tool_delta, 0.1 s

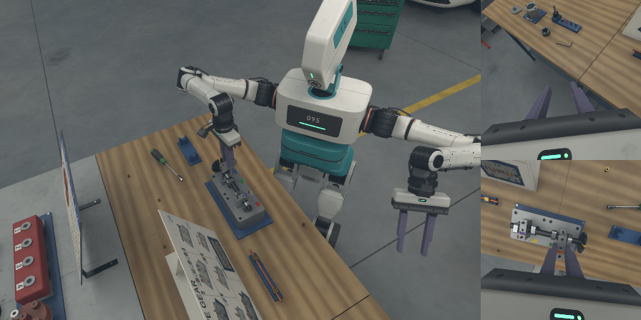R -86 844 775, 1 100 0, -56 0 83, 19. L 440 833 409, -6 82 -57, -96 10 25, 50. Base. Camera 1025, -4 73 68, 100 5 0

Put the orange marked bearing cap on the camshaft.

R506503512499501512481 L500500500 B500500500
